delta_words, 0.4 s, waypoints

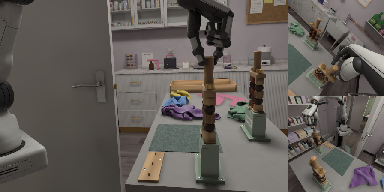R 182 45 701, -1 100 0, 100 1 4, 9, tips 4 45 176, 36 87 178, 9 63 99, -14 59 88, -31 58 79. Base. Camera 1187, -1 20 98, 100 5 0

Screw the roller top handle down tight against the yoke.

R right 0 tipaway 0 close 9t506517499i498483497m500500499r500500500l500500499 B499500500
